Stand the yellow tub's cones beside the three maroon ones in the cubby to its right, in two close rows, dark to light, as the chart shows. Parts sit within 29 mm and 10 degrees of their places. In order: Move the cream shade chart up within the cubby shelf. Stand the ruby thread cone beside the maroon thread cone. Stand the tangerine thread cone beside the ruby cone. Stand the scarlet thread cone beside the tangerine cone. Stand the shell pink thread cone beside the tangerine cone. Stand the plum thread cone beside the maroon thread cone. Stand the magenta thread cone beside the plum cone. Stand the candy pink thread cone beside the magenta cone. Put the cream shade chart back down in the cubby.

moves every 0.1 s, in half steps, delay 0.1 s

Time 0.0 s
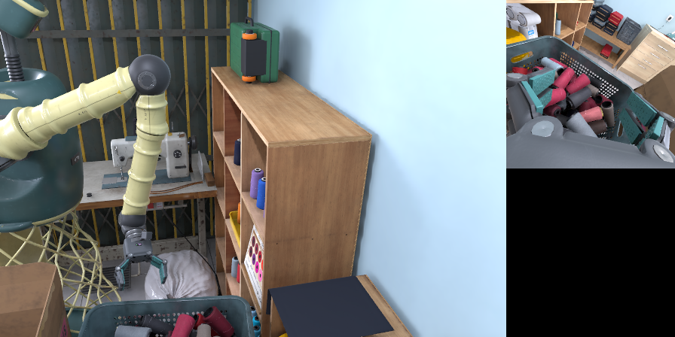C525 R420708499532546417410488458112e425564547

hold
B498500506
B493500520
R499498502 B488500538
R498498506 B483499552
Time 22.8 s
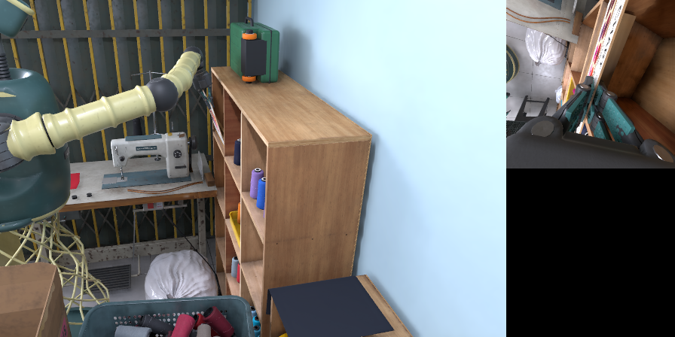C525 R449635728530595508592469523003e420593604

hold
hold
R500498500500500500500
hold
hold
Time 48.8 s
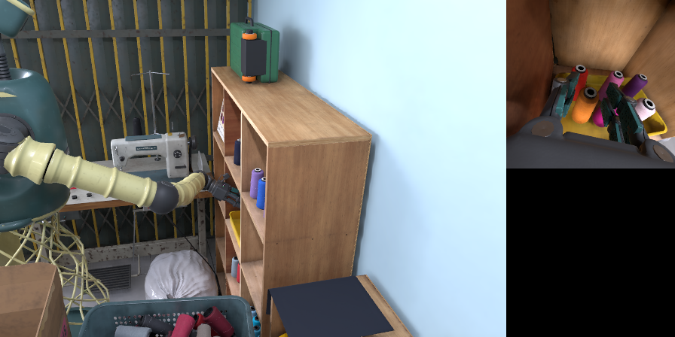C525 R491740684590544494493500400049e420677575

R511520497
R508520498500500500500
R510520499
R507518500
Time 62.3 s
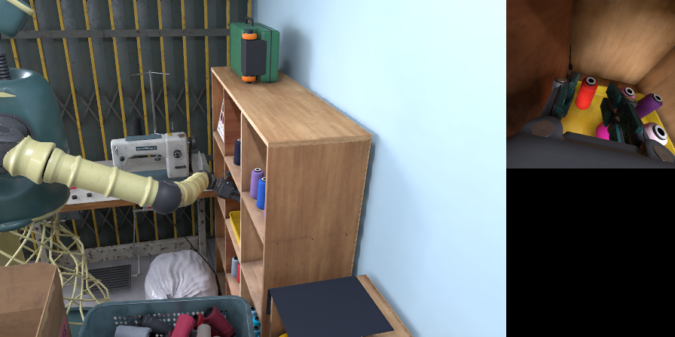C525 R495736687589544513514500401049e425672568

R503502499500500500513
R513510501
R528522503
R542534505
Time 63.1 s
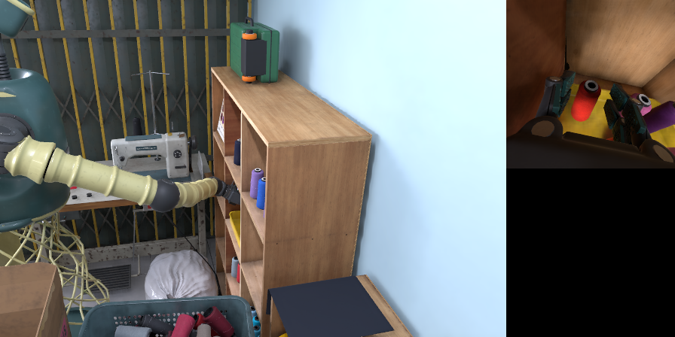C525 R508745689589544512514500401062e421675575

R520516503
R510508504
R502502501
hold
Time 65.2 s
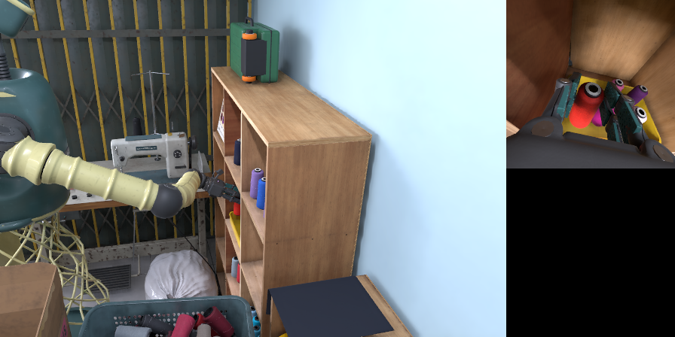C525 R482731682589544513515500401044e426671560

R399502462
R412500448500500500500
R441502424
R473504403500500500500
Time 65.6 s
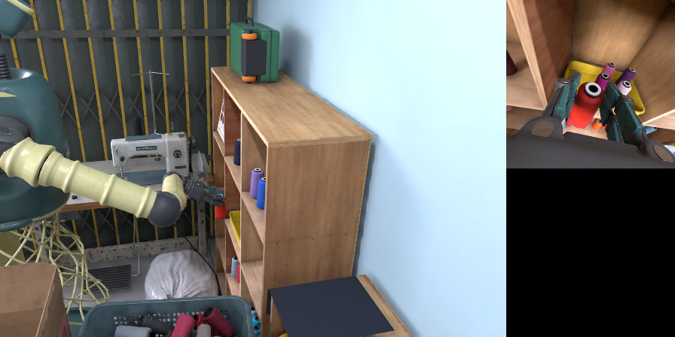C525 R461731672589544514516500401044e426674551

R501504395500498500500
R518504394
R527504395500498500500
R527502395
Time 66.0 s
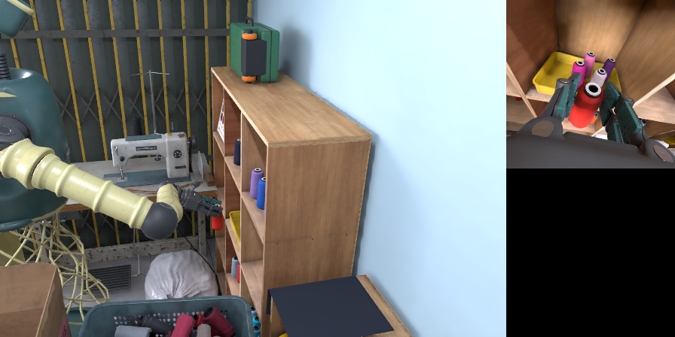C525 R462732649588544515517500401044e427672529

R527502395500498500500
R525504394
R527504395498498499500e478478398
R527502395
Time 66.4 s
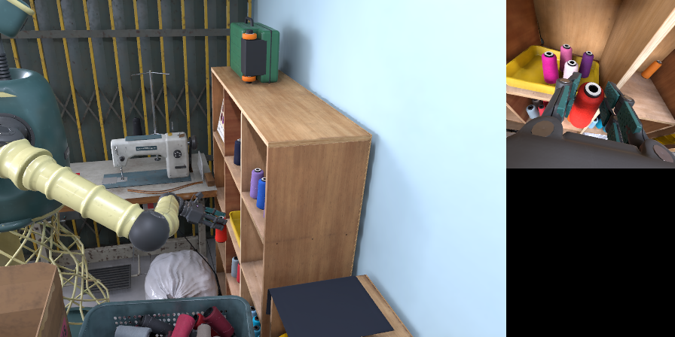C525 R468733626588544516518500402044e425666507

R526502396
R529502396500498500500
R534504399
R542506401500498500500
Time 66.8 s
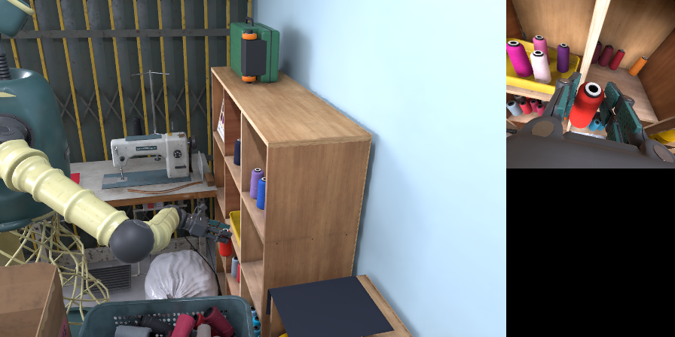C525 R474734603588544517520499402044e419660485

R554506409
R564508415500498500500
R577510425
R584512436500498500500
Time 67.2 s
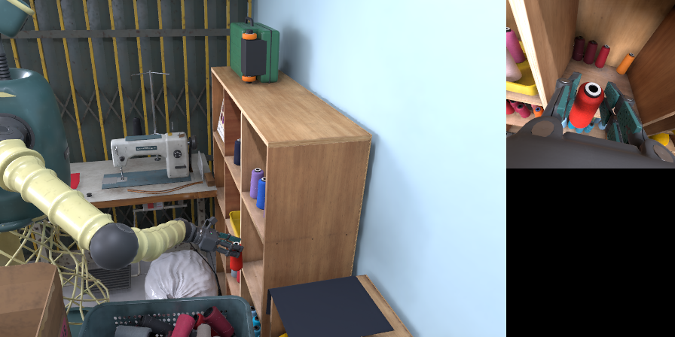C525 R487735583588544519521499402044e413654470

R591514451
R597514464500498500500e504498505
R602514476
R603516486
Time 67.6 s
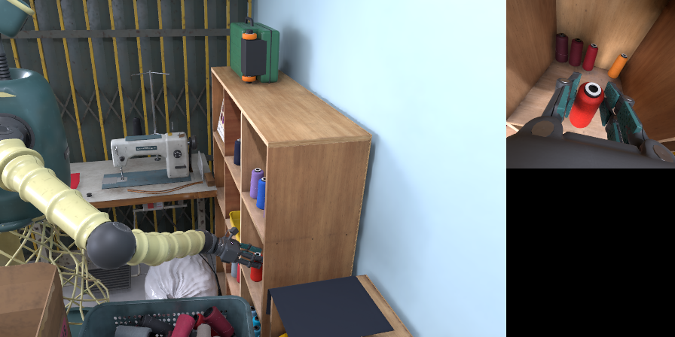C525 R508739573588544520522500402044e412651468

R605514494500498500500
R605514497
R606514499
R600514501
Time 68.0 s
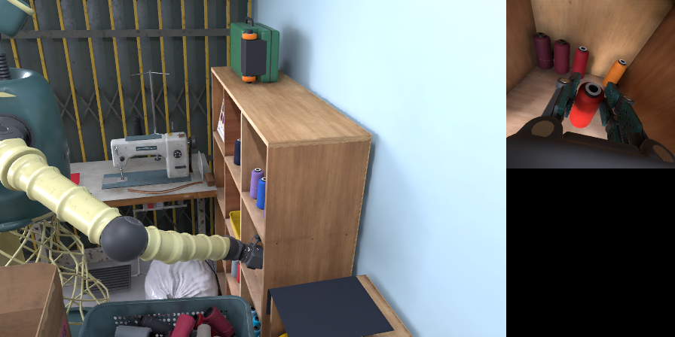C525 R531742571587544521523500403044e417653477

R589514501
R573510500
R549506500
R529502502
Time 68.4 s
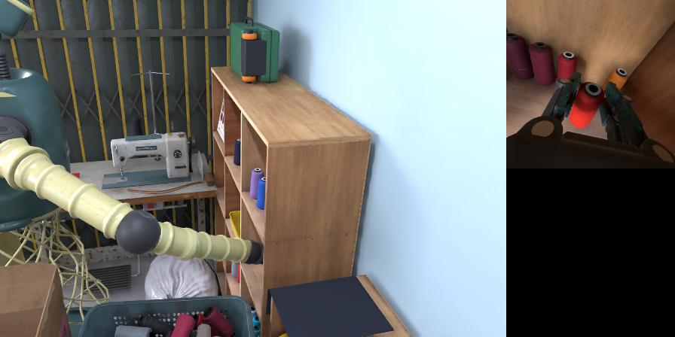C525 R550745570587544521523500403044e423656489

R513500506500498500500
R503498502
hold
hold
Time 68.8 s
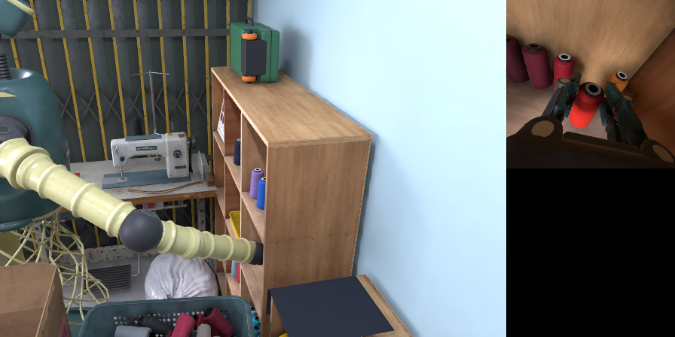C525 R552746570587544522524500403044e424656492

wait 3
R498500503
hold
R499498502
hold
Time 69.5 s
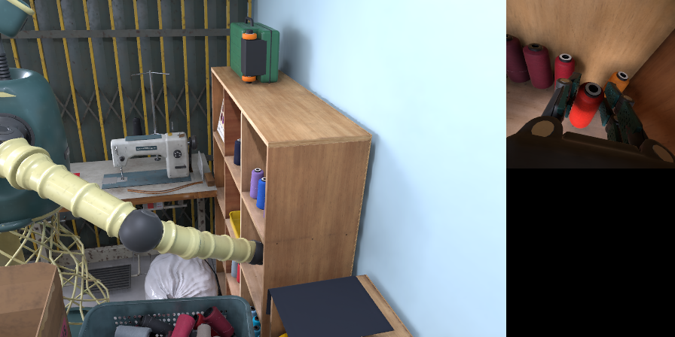C525 R552746571587544522524500403044e424657492

R500498500
R508500502
R522502506
R535502512
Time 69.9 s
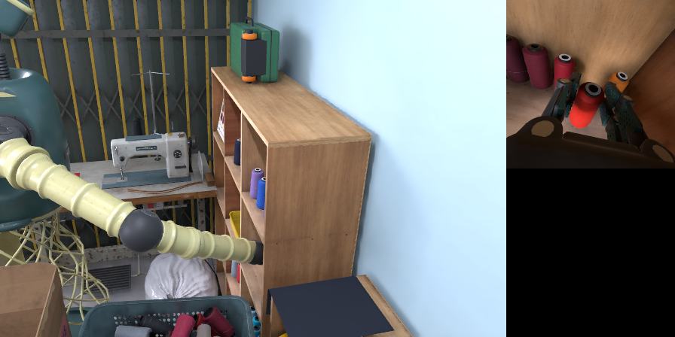C525 R553746571587544522524500403044e424657493

R544502516
R547502512
R544502513
R538504511
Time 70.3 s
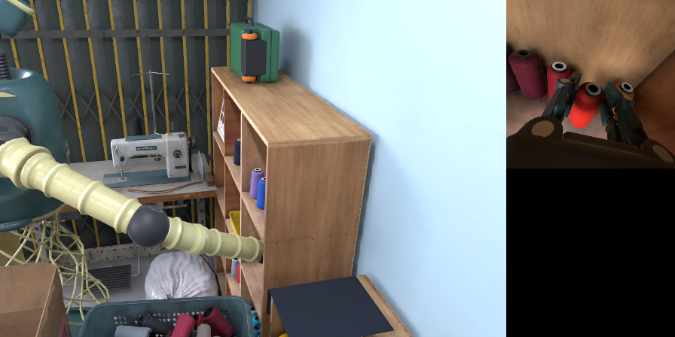C525 R562747573587544522524500403044e427659503

R534506509
R526508507
R513512506
R503510502
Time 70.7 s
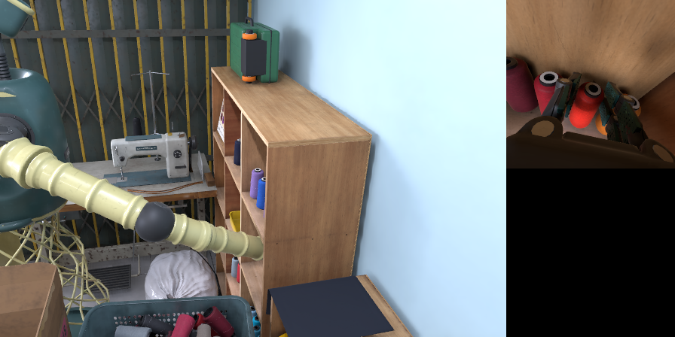C525 R570748575587544522524500403044e429662513

hold
R500506500
hold
hold
R500504500500500500510
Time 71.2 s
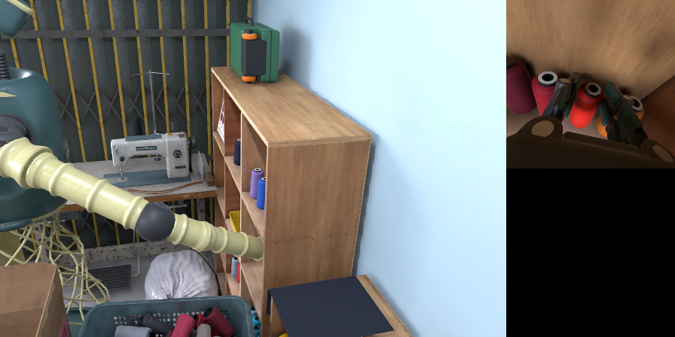C525 R570749575587544522524500403044e428663514

R500504500500500500505
hold
hold
hold
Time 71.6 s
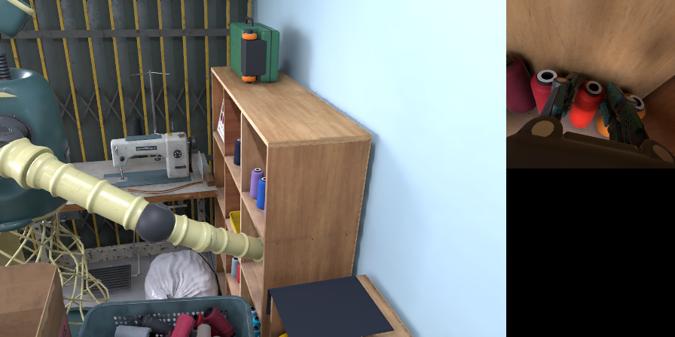C525 R571750575587544522524500403049e428664514

hold
hold
hold
R482492496
R460484492
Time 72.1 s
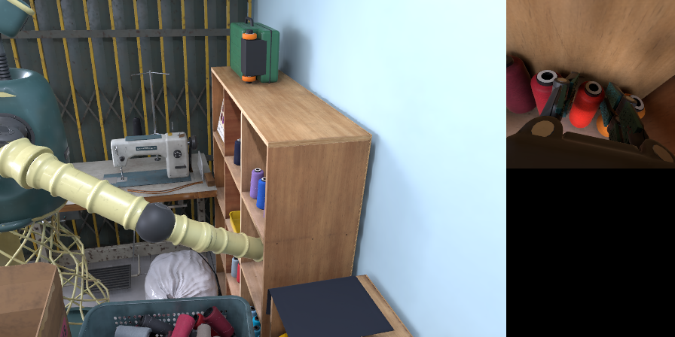C525 R571749575587544522524500403049e428664514

R445478487
R434478485
R420480489499500502500
R409480496
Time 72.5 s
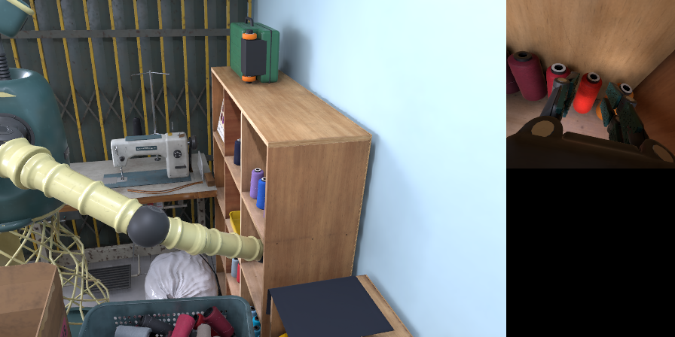C525 R559746573587544521524500403049e426658499

R401480500
R396484502499498502500
R393486502
R395486503499500502500
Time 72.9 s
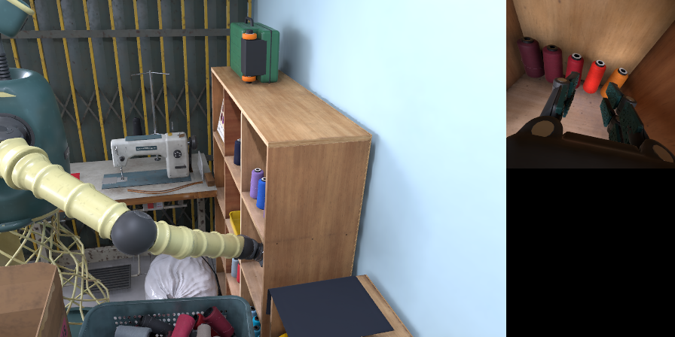C525 R538742572587545521524499403049e421652483

R394486505
R394484508501500503500
R394486512
R396486521
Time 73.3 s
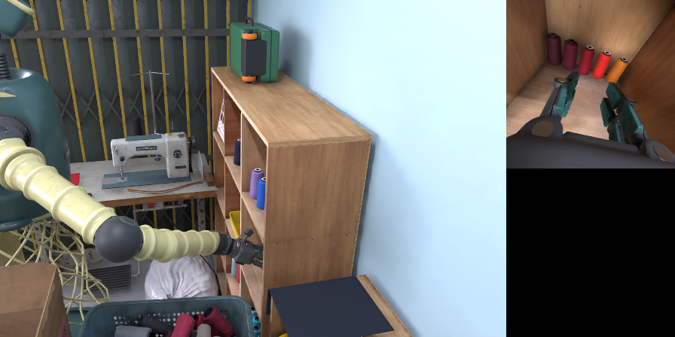C525 R515739573586546521523499403049e415650471

R398488532499500502500
R403490544
R411492558499502502500
R419492570500502504500
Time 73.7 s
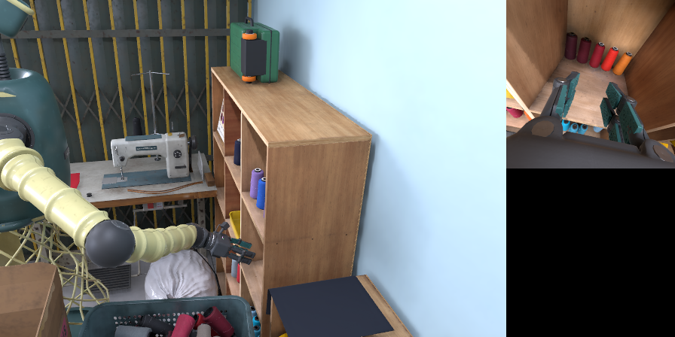C525 R493736579586547520523499403049e412650467

R428494583
R439494592499502502500
R451496599498502503500
R461498602
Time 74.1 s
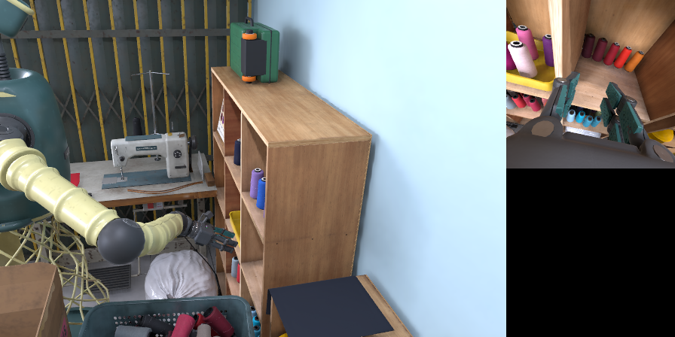C525 R477735596585549519522500402049e417654477

R468500602500502504500
R472500603
R474500604
R480500605498502503500
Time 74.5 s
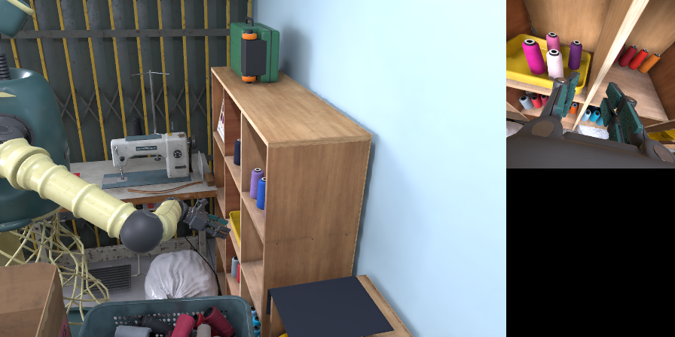C525 R470734618584551518521500402049e425659496

R501502602499502506500
R523504592
R543504568500500504500e510508565
R551502543500500504500
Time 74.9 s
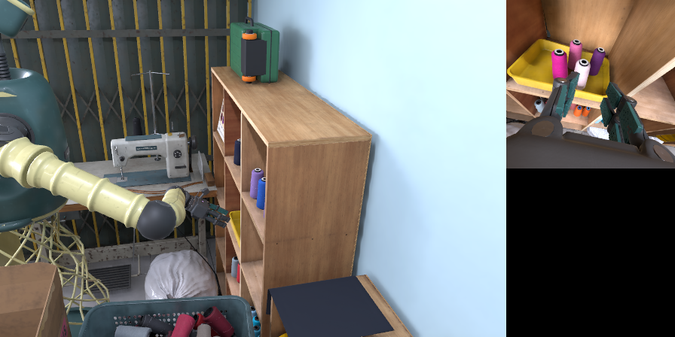C525 R470735640583554516520499402049e429663517

R543502522500500504500
R530500509
R515500502
hold
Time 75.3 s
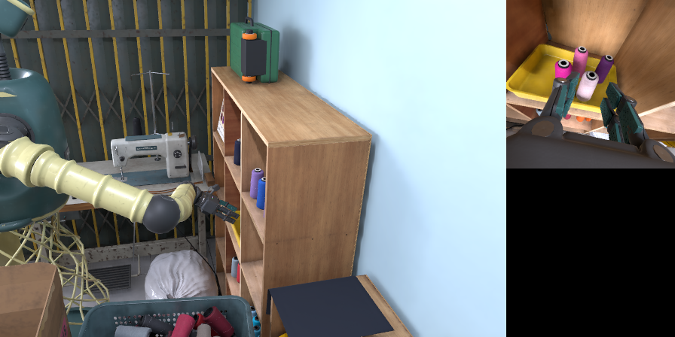C525 R479736646581556516519499402049e431662524

hold
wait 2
R501500498
hold
hold
